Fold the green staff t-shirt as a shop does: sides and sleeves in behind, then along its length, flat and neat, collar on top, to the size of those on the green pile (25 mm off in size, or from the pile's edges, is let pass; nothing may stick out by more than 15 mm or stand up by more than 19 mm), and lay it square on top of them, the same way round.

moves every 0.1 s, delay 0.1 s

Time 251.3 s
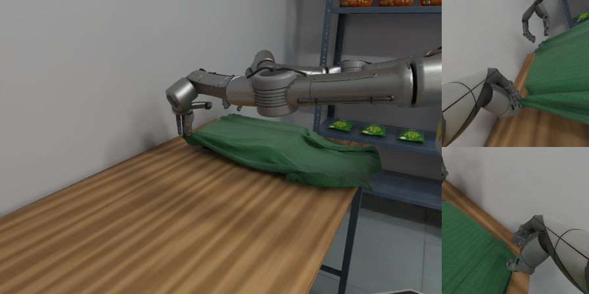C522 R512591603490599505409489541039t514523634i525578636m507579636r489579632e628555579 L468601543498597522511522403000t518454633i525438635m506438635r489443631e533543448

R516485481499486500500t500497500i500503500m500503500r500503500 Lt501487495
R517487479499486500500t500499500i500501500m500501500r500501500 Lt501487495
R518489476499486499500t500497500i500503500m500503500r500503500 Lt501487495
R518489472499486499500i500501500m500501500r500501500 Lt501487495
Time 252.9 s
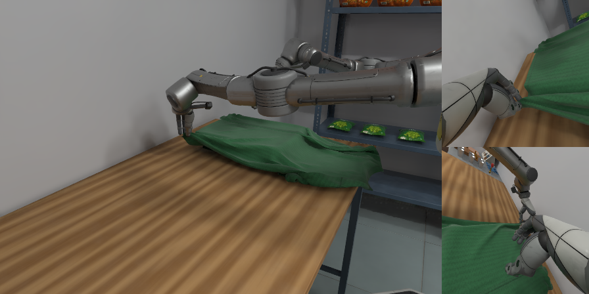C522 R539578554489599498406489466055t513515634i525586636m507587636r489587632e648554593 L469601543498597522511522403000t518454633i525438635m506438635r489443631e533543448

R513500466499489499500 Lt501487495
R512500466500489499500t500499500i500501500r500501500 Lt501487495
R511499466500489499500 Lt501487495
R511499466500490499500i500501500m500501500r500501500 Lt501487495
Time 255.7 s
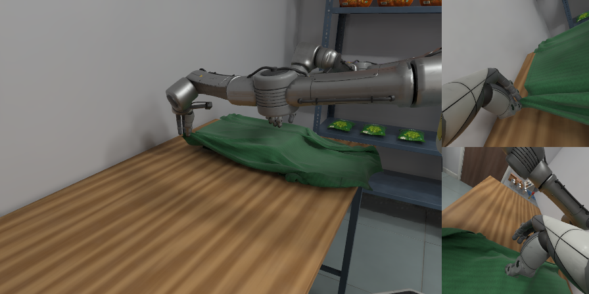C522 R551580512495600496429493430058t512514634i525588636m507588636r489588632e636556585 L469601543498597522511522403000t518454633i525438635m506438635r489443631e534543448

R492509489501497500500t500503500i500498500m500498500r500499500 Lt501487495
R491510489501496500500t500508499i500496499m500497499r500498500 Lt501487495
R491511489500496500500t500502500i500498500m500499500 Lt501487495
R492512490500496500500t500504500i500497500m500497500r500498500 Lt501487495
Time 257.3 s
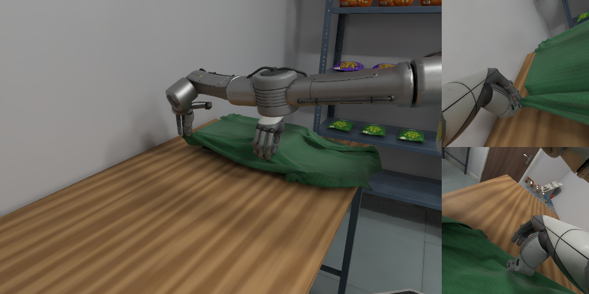C522 R538604498498600497444496417043t514521634i525580635m507581635r489582632e624565571 L468601543498597522511522403000t518454633i525438635m506438635r489443631e533543448

R501517500 Lt501487495
R501517500500500500500 Lt501487495
R501516500 Lt501487495
R501514500 Lt501487495
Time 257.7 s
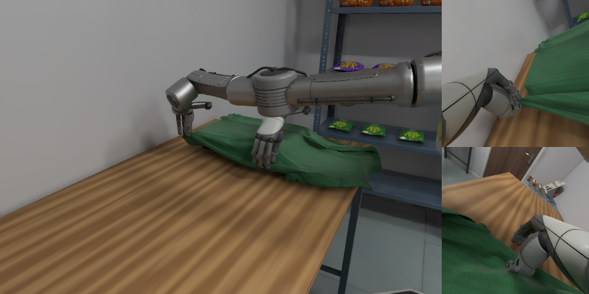C522 R538611498498600497445496416044t514521634i525580635m507581635r489582632e624569569 L468601543498597522511522403000t518454633i525438635m506438635r489443631e533543448

R502510500 Lt501487495
R502507500 Lt501487495
Lt501487495
R501501500 Lt501487495
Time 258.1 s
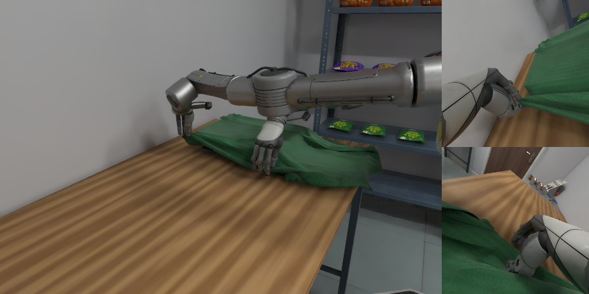C522 R538616498498600497445497417044t514521634i525580635m507581635r489582632e625571568 L468601543498597522511522403000t518454633i525438635m506438635r489443631e533543448

Lt501487495
Lt501487495
Lt501487495
Lt501487495
Rt500501500i500499500m500499500r500498500 Lt501487495
Rt500502500r500496500 Lt501487495
R502500502t500507499i500496499m500498499r500494500 Lt501487495
R503500502t500502500i500498500m500498500r500498500 Lt501487495
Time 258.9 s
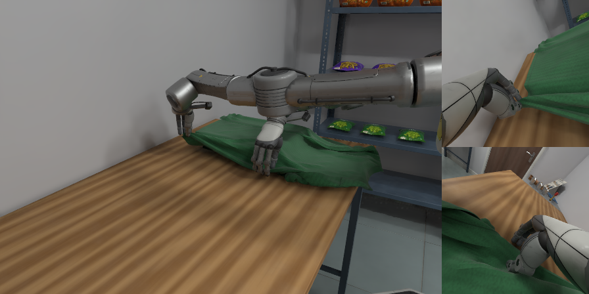C522 R538616498498600497445497417042t514522634i525579635m507580635r489579632e625571568 L468601543498597522511522403000t518454633i525438635m506438635r489443631e534543448

R503500502t501504500i500496500m500495500r500498500 Lt501487495
R502500502r500498500 Lt501487495
R502500502t500501500i501500500m500501500r500496500 Lt501487495
R503500502t500508499i500496500m500499500r500495500 Lt501487495
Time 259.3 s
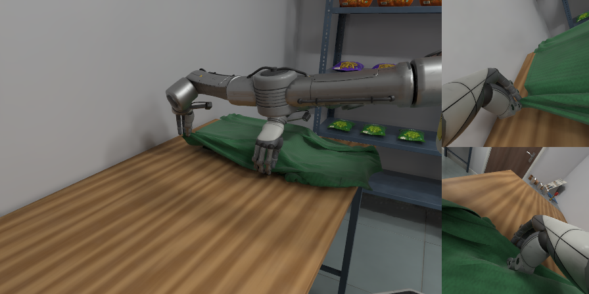C522 R539616499498600497445497417033t515526634i525575635m507575635r489575632e626571569 L468601543498597522511522403000t518454633i525438635m506438635r489443631e534543448

R503500502t501514497i499492499m500496499 Lt501487495
R503500502t501516496i499490498m500494499 Lt501487495
R502499502t501513497i499492498m500494499r500497500 Lt501487495
R502499502t500508498i500494499m500495499r500496500 Lt501487495
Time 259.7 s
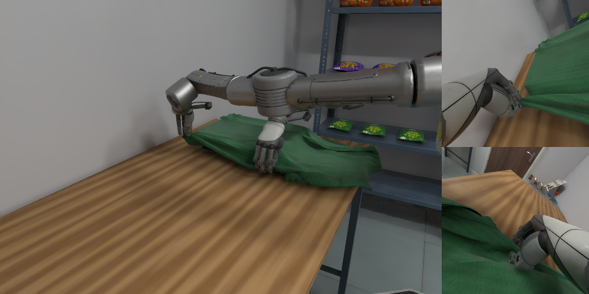C522 R539616500498600497445497417012t517541631i524566634m507572634r489571632e627572569 L468601543498597522511522403000t518454633i525438635m506438635r489443631e534543448

R502499502t499505499i500496499m500496499 Lt501487495
R503499502t499505499i500496500m500496500r500497500 Lt501487495
Rt499505499i500496499r500497500 Lt501487495
R502499502t499505499m500497500r500497500 Lt501487495
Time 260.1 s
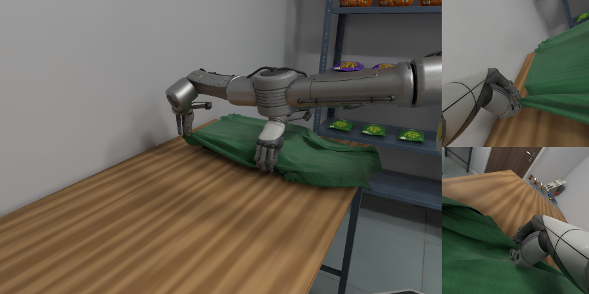C522 R540616501498600497445496417003t518545630i524563634m507566634r489566632e627572570 L468601543498597522511522403000t518454633i525438635m506438635r489443631e533543448

R502499502t499506498i499495498m500496499r500496500 Lt501487495
R503499502t499506498 Lt501487495
Rt500506498i499494499 Lt501487495
R502499501t500507498 Lt501487495
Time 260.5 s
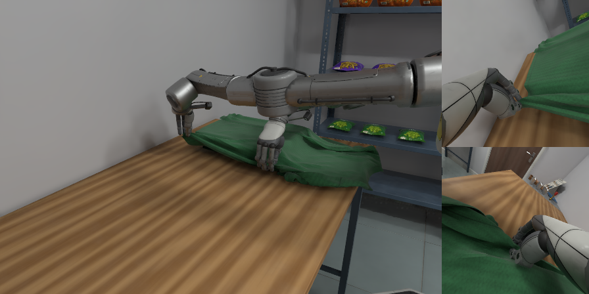C522 R540616502498600497445496417001t518546631i524562634m507564634r489562632e628572571 L468601543498597522511522403000t518454633i525438635m506438635r489443631e533543448

R502499501t500507498m500498500r500499500 Lt501487495
Rt500508498i500493498m500497500r500498500 Lt501487495
Rt500508497m500496499 Lt501487495
Rt500509497i499492498r500498500 Lt501487495
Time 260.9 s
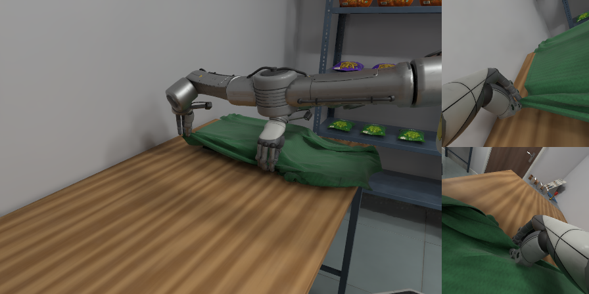C522 R541616502498600497445497417001t518546632i525562635m507563634r489561632e628572571 L468601543498597522511522403000t518454633i525438635m506438635r489443631e533543448

Rt500509497m500496499 Lt501487495
Rt500510496i499491497r500498500 Lt501487495
Rt500510496i499491497m499495499 Lt501487495
Rt500511496 Lt501487495
Rt500511496 Lt501487495
Rt500511496i498491497r500499500 Lt501487495
Rt500511496 Lt501487495
Rt501512495 Lt501487495
Rt501512495i499490496m500495498 Lt501487495
Rt501512495 Lt501487495
Rt501512495 Lt501487495
Rt501512495 Lt501487495
R502497501t501512495 L503497498t501487495
R502494500t501512495 L503496498t501487495
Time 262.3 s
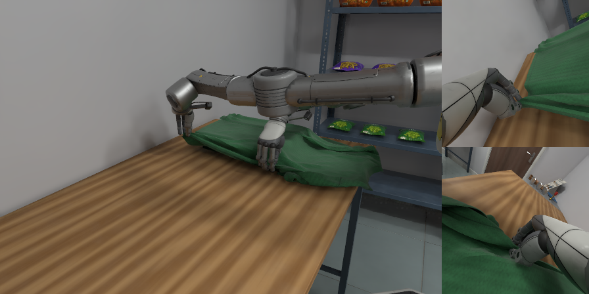C522 R541616502498600497445496417000t518546632i525561635m506561635r489557632e628572571 L468601543498597522511522403000t518454633i525438635m506438635r489443631e533543448

R502490500t501512495 L504494499t501487495
R502488500t501512495 L505493500t501487495
R502485500t501512495 L505491500t501487495
R502484500t501512496 L505491500t501487495
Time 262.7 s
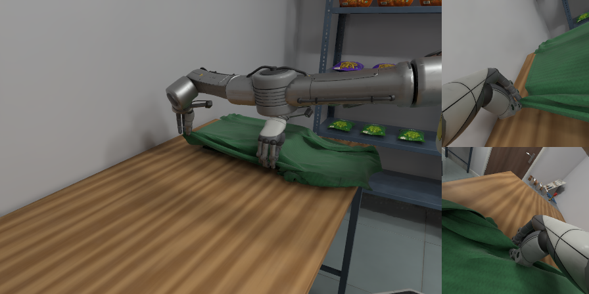C522 R541613502498600497445496417000t518545632i525561635m506561635r489557632e628570572 L469599543498597522511522403000t518454633i525438635m506438635r489443631e533542447

R502483501t501512496 L505490500t501487495
R503483501t501512495 L505490500t501487495e500494504
R503484501t501512495r500499500 L505489501t501487495e501493504
R503484502t501512495 L505488502t501487495
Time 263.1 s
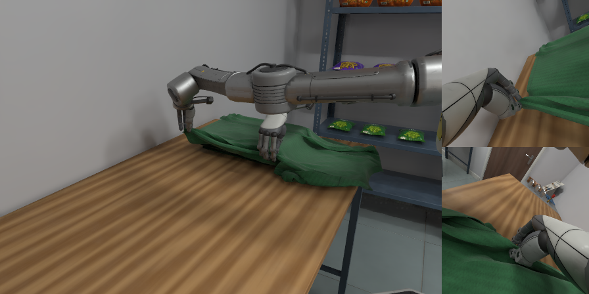C522 R541606502498600497445496417000t518546632i525561635m506561635r489557632e627567573 L470596544498597522511522403000t518454633i525438635m506438635r489443631e532540445

R503483502500501500500t501512495 L506489503t501487495
R503483502t501512495 L506489504t501487495
R504484502500502500500t501512495 L507489504t501487495
R505484503t501512495 L507489505t501487495
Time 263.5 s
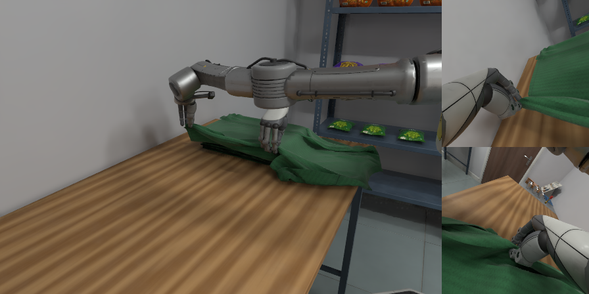C522 R542600503498600497444496417000t518545632i525561635m506561635r489556632e627564575 L471592545498597522511522403000t518454633i525438635m506438635r489443631e532537445

R505484504500501500500t501512495 L507489505t501487495
R504485504500501500500t501512495 L507490505t501487495
R505486504500501500500t501512495 L508491505t501487495
R505486505500501500500t501512495 L508491507501499500500t501487495
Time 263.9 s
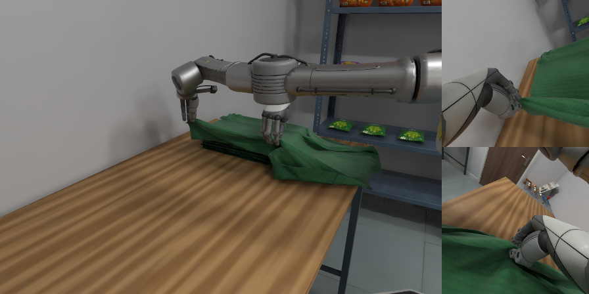C522 R544594505497600497443496418000t518545632i525561635m506561635r489556632e628561577 L473588547498597522511522403000t518454633i525438635m506438635r489443631e532535445

R506486507500502499500t501512495 L509491508t501487495
R507486507t501512495 L510492509501499500500t501487495
R508487508500501500500t501512495 L511493510501499501500t501487495
R507488509t501512495 L511493510501498501500t501487495
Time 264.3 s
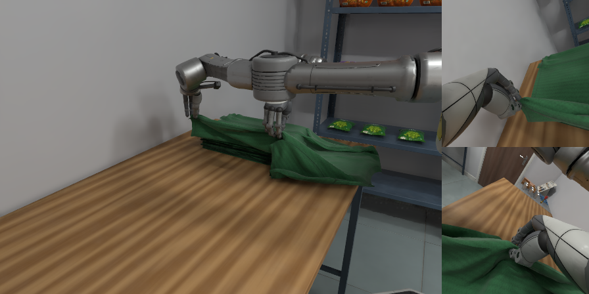C522 R546588507498600497441497419000t518545632i525561635m506561635r489556632e629558579 L475585551498597523512523403000t518454633i525438635m506438635r489443631e532534446

R507490508500501500500t501512496 L510494509t501487495e503494508
R507491507t501512496 L509495508501499500500t501487495e503495510
R505494506500501500500t501512495 L507496507t501487495e504500510
R504496504t501512495 L506498504t501487495
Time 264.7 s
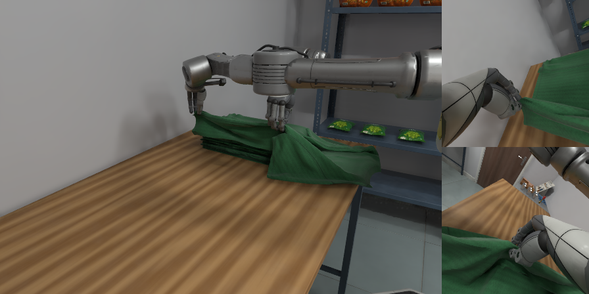C522 R548584511498600497440497420000t518545632i525561635m506561635r489556632e632555582 L479583555496597524514524404000t518454633i525438635m506438635r489443631e532531447

Rt501512495 L504497502500499500500t501487495
Rt501512495 Lt501487495
Rt501512495 Lt501487495
Rt501512495 L502499498t501487495
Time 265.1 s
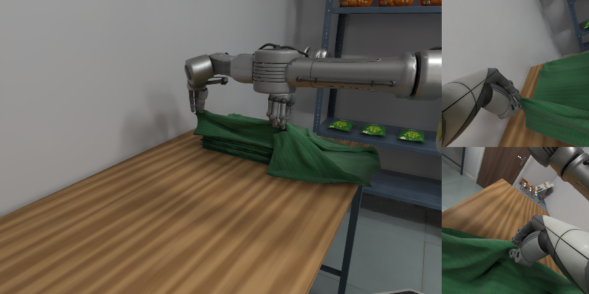C522 R549583512498600497439496420000t518545632i525561635m506561635r489556632e633555583 L480583557496597524515524404000t518454633i525438635m506438635r489443631e532530447

Rt501512495 Lt501487495
Rt501512495 Lt501487495
Rt501512495 Lt501487495
Rt501512495 Lt501487495
Rt501512495 L501499500t501487495
Rt501512495 L500499500t501487495
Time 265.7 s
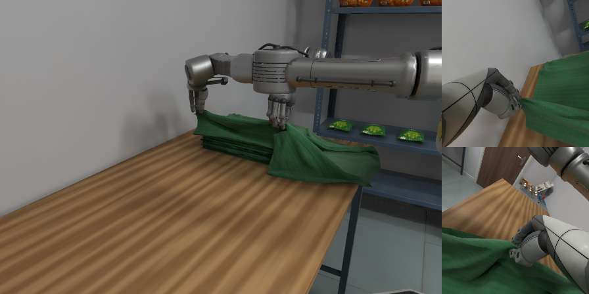C522 R549583512498600497439496420000t518545632i525561635m506561635r489556632e633555583 L480583557496597524515524404000t518454633i525438635m506438635r489443631e532530447

Rt501512495 Lt501487495
Rt501512496 Lt501487495
Rt501512496 Lt501487495
Rt501512495 Lt501487495
Rt501512495 Lt501487495
Rt501512495 Lt501487495
Rt501512495 Lt501487495
R502499501t501512495 L503499501t501487495
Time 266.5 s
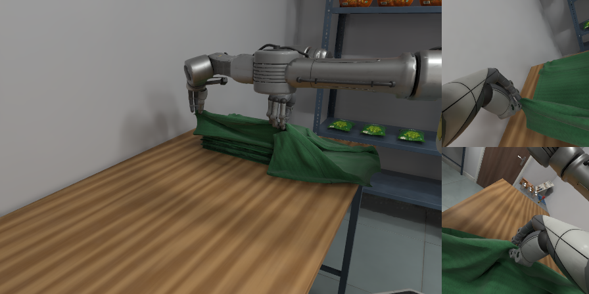C522 R549583512498600497439496420000t518545632i525561635m506561635r489556632e633555583 L479583557496597524515524404000t518454633i525438635m506438635r489443631e532531448

R503499503t501512495 L505500503t501487495
R505500505t501512495 L507500505t501487495
R506502506500501500500t501512495 L508500507t501487495
R507503507t501512495 L509501508500499500500t501487495
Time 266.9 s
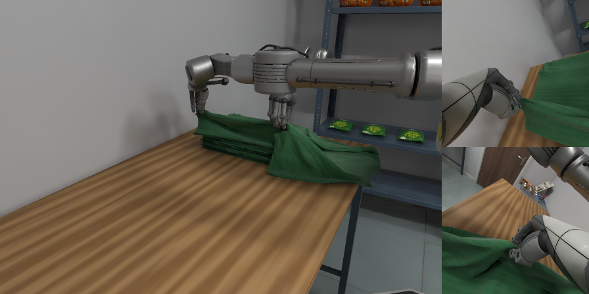C522 R550584513498600497439497421000t518545632i525561635m506561635r489556632e634555584 L481584559497597524515524404000t518454633i525438635m506438635r489443631e533531449

R507503508t501512495 L509503509t501487495
R508504508t501512495 L509504509500499501500t501487495
R507504508t501512495 L509504509500499501500t501487495
R507505507500501500500t501512495 L509504509501498500500t501487495
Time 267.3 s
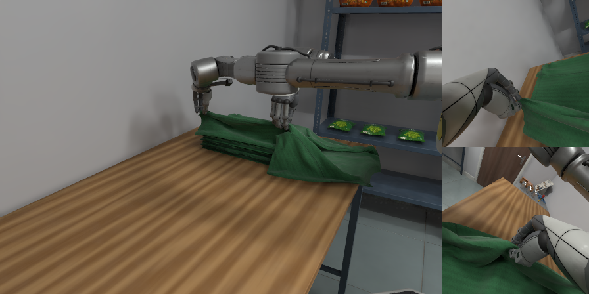C522 R553586517498600497439496421000t518545632i525561635m506561635r489556632e638556586 L483586563496597524516524404000t518454633i525438635m506438635r489443631e534532452

R506505507t501512495 L508505508t501487495
R506506506t501512496 L508506507500499500500t501487495
R506506506t501512496 L508506507t501487495
R506507505t501512495 L508506506500499501500t501487495
